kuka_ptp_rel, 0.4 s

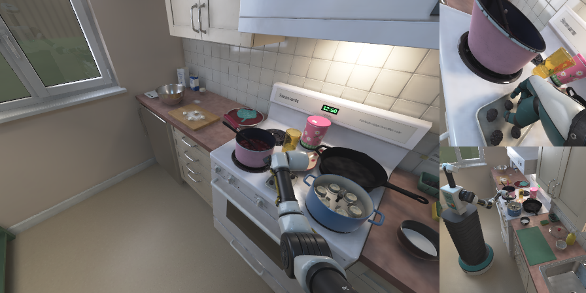R joints 40 2 61 -1 -64 4, 654 -258 940, 0 0 -100, 100 -8 0, 19, tips 15 23 124, 15 71 126, 7 43 74, -10 40 66, -21 39 60. Torso joints 449. Base. Head 2 38. Camera 79 0 1564, 79 3 -62, 3 -100 0

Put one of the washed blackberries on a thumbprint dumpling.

PTP_REL {A1 0.03, A2 -0.02, A3 -0.50, A4 -0.03, A5 0.47, A6 0.02}
GRIP(13.2)
SET_thumb({thumb_x -0.1, thumb_y 6.2, thumb_z 0.0})
SET_index({index_x -0.1, index_y -5.1, index_z -1.0})
